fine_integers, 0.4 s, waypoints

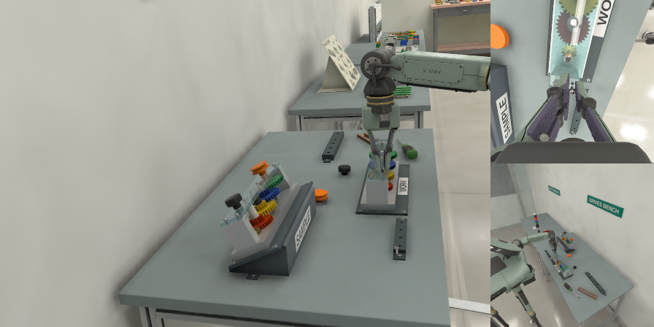R 644 134 128, 0 1 -100, -99 12 0, 8. Base. Camera 915 1337 568, 5 -95 -32, -99 -2 -11
64410,13416,12780,-20863,23453,122,817,0,0,0

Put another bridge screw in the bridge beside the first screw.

64428,13446,12566,-20871,23444,71,28,2,-2,-1
